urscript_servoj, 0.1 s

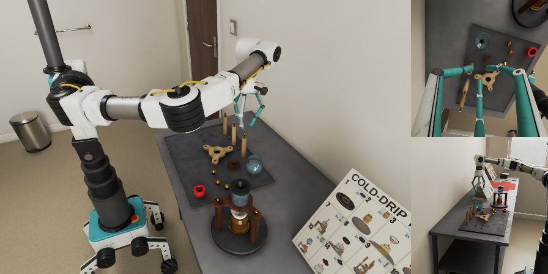R joints 103 44 -88 74 -87 99 44, 631 -250 979, -1 0 -100, -97 25 1, 35, tips 0 -24 200, 21 12 199, -20 12 199. Torso joints 288. Base. Camera 230 -982 1497, 25 78 -57, 94 -34 -5
servoj([1.7918, 0.7729, -1.5286, 1.2853, -1.5221, 1.7353, 0.7665])
rq_move(205)
set_thumb([0.000, -0.024, 0.200])
set_index([0.021, 0.012, 0.199])
set_middle([-0.020, 0.012, 0.199])
set_torso([0.288])
set_base([0.000, 0.000, 0.0000])

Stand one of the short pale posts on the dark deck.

servoj([1.7453, 0.6597, -1.5369, 1.2059, -1.5438, 1.6777, 0.7966])
set_thumb([0.000, -0.023, 0.200])
set_base([0.000, 0.000, 0.0001])
